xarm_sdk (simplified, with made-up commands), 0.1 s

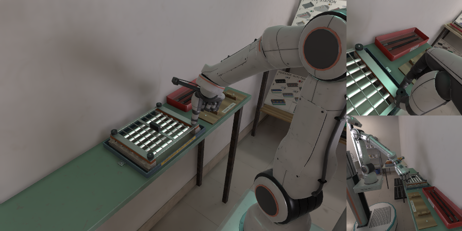R 486 -237 946, 19 9 -98, 39 -92 -1, 7, tips 22 46 177, 22 86 178, 9 63 90, -14 61 80, -31 59 73. Base. Camera 2 470 1570, 53 -62 -58, -77 -64 -2
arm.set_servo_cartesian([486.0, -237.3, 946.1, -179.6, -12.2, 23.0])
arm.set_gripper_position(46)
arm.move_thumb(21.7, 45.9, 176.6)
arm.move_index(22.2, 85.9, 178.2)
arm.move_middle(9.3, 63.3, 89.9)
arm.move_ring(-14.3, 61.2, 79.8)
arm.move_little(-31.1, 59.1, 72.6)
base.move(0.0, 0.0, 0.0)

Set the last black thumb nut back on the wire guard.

arm.set_servo_cartesian([486.3, -237.3, 943.7, -179.6, -12.3, 23.0])
arm.set_gripper_position(0)
arm.move_thumb(22.5, 52.3, 175.2)
arm.move_index(22.7, 80.1, 176.9)
arm.move_middle(9.3, 63.3, 90.1)
arm.move_ring(-14.5, 61.4, 79.3)
arm.move_little(-30.5, 59.0, 73.0)
base.move(0.2, 0.0, 0.0)
